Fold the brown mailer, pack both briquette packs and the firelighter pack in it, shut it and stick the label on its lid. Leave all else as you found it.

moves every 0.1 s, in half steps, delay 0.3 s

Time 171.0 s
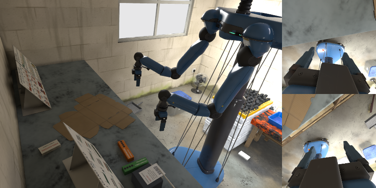C532 R508688598500600500481500598094e583654587 L549705487500600500481500598094e627662477

hold
B501498501
B504493504
B508485508
B512478513
B515471517
B519465520
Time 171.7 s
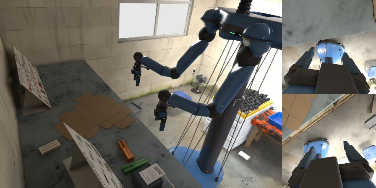C532 R506688598500600500480500598094e582654588 L549705487500600500480500598094e626662478

B522460523
B526455526
B528450529
B530446532
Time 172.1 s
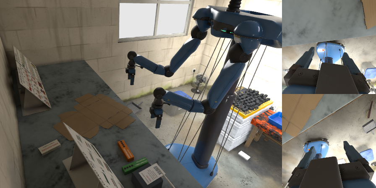C532 R493688602500600500474500597094e571654595 L541705494500600500474500597094e620662487

B532444533
B533442534
B534440535
B534439536
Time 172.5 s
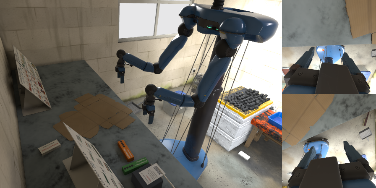C532 R470688606500600500465500594094e549654605 L528705502500600500466500594094e608662503

B534440535
B533442534
B532444533
L501500498 B530447531
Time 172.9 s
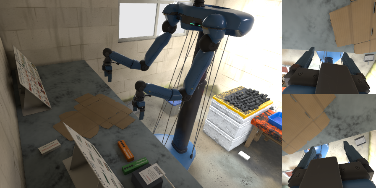C532 R442688608500600500456500590094e521654616 L511705512500600500456500590094e591662521

B527451529
B524456526
B522461523
B519466520
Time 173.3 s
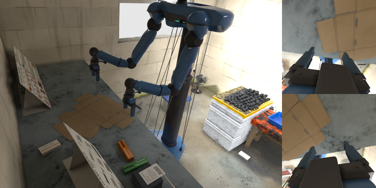C532 R416689608500600500447500585094e494654623 L494705519500600500447500585094e573662536

B515472516
B511479512
B507486508
hold
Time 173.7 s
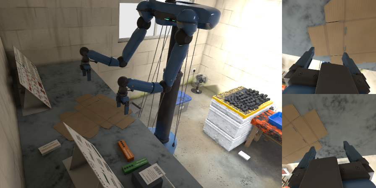C532 R399689605500600500441500581094e474654627 L483705522500600500441500581094e559662545

hold
hold
hold
hold
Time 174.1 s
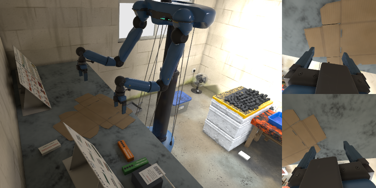C532 R394689605500600500440500580094e467654628 L480705523500600500440500580094e554662548

hold
hold
hold
hold
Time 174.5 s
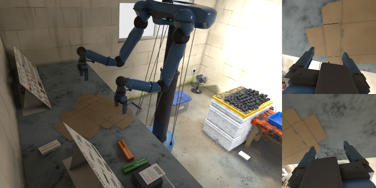C532 R395688604500600500440500580094e467654628 L481705523500600500440500580094e555662548

R521514497498494503460 L476500515499494504460
R538532494494488506460 L446502531499488512460
R544538495493486507460 L433500540499486512460
R543536497492486509500 L435500541499486512500
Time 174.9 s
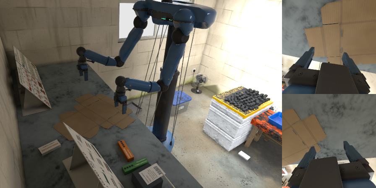C532 R395689605500600500439500579094e467654628 L480705523500600500439500579094e555662548

R544538495490486508460 L436500539500488514460
R545536494491486506460 L437500537500486514460
R545534494493486507460 L437500537501486513460
R545536494493486507460 L437504537503486514460
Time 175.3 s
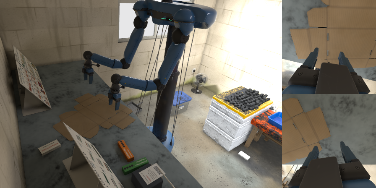C532 R405697603494600494431501572066e480659631 L465706532491600499431495573062e549661549

R541540496492486509463 L441512535502484516500
R534540496492486509500 L447516532500482514500
R521524497 L470512521
R507508500499498502500
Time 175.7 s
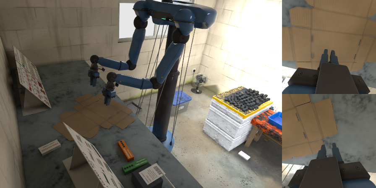C532 R415705602490599487423500564015e493663635 L451707540481598498425487564004e542659551

L500500500501500503500
hold
hold
R500536500 L499534497
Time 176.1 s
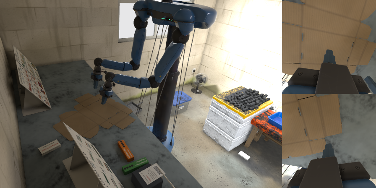C532 R418710602487598483420500560000e500664638 L446709544476597496422483560000e539658552

R498568499 L498568496
R501564498 L498566499
R500546500 L500546500
R500534500 L502532501
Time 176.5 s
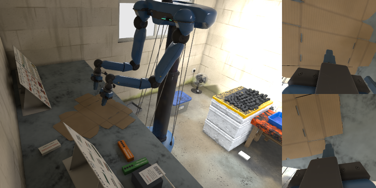C532 R418715601487598484420500560000e501664638 L446714543476597497422482559000e540658552

R500524500 L503524499
R502512501 L502514501
R502510501
hold
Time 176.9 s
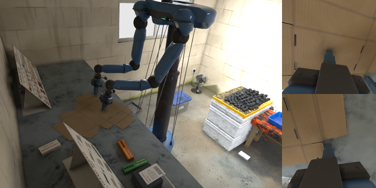C532 R418725601487598484420500560000e501664638 L445724543476597497422482559000e539658552

hold
L501516498
R503510499 L500522500
R512506493 L501524498
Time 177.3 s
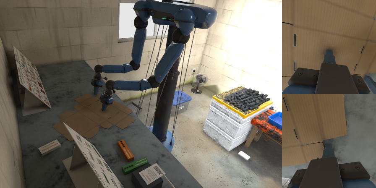C532 R418725601486598483420499560000e501664638 L445724543475597497422482560000e539658552

R520502487
R515496488
R507490493
R507484493
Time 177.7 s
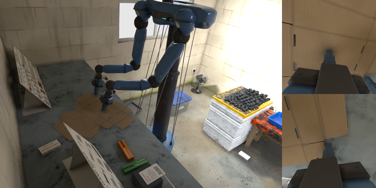C532 R420725601486598484420499560000e501664638 L445724543475597497422482560000e538658552

R508480491
R512472489
R516466487
R522466481
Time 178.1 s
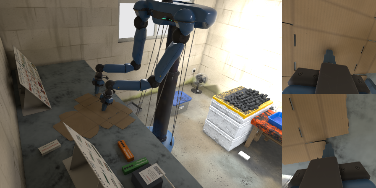C532 R420722600486598484420498561000e503664639 L445724543475597497422482560000e538658552

R528468476499500494500
R538480468495500489500
R547496462489500483500
R546510463484500480500
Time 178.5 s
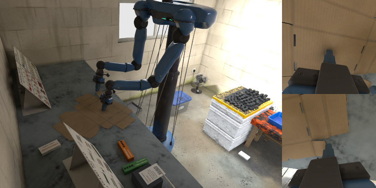C532 R424713598486598484421498561000e504664639 L445724543475597497422482560000e538658552

R537510467481500478500
R535514468482500473500
R538518465478500471500
R537528467477500470500
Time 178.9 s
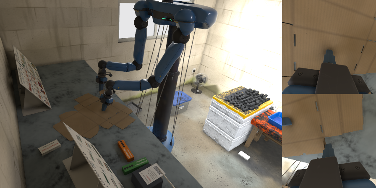C532 R433712591497597476421512560000e506664640 L445724543475597497422482560000e538658552

R530540472480500472500
R520546480488500482500
R511538488496500495500
R496494499504500505500
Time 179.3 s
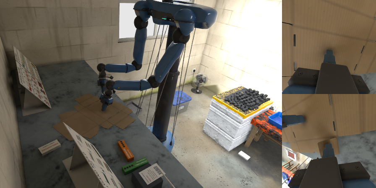C532 R442717584517590461427538556000e505664639 L445724543475597497422482560000e538658552

R481446511511500512500
R460418521517500521500
R438416521519500525500
R409446492519500522500
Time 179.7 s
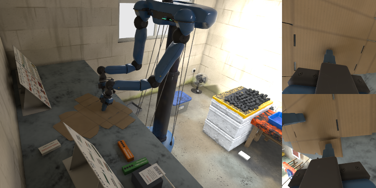C532 R443719583518590459427540556000e505664639 L445724543475597497422482560000e538658552

R385484460517500518500
R376510441513500516500
R376526437512500515500
R381536438510500514500
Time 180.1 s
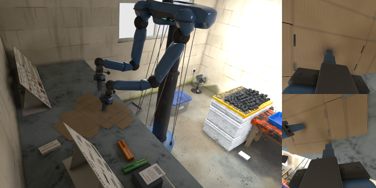C532 R428704584502596472422519560000e499664636 L445724543475597497422481560000e538658552

R387544439508500513500
R405550444505500511500
R423552449504500508500
R439550457504500505500
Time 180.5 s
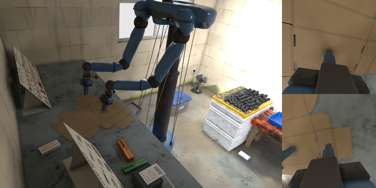C532 R402710571492598480421506561000e478658624 L445724543475597497422482560000e538658552

R462542467502500504500
R484534477
R505522482
R513510484
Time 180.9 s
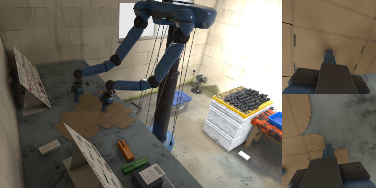C532 R387721561488598484420500561000e461646612 L445724543475597497422482560000e538658552

R508500491
R501492496
R499486497
R501478496
